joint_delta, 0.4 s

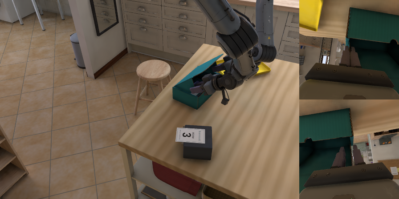R joints 44 4 -124 64 -51 27 -18, 80 -18 111, -80 19 -57, -21 -98 -4, 26. L joints 45 5 -125 53 -77 19 -55, 120 178 106, -79 21 -57, -28 -96 4, 6. Torso joints 786. Base. Camera 378 -992 904, -37 67 -64, 90 44 -7

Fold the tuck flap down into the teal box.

R577573563642462422600500 L500501501503502497502498 B500500500
